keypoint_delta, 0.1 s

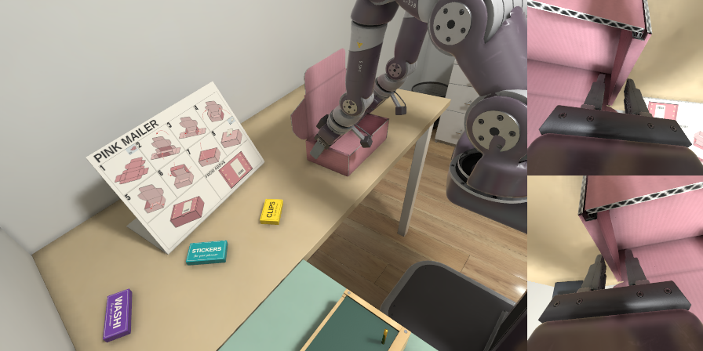R 247 547 912, -38 85 36, -70 -1 -72, 36. L 89 546 750, -37 86 36, -69 1 -73, 36. Base. Camera 605, -10 64 77, 99 15 0

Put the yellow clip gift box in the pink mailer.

R501500499 L500500498 B500500500
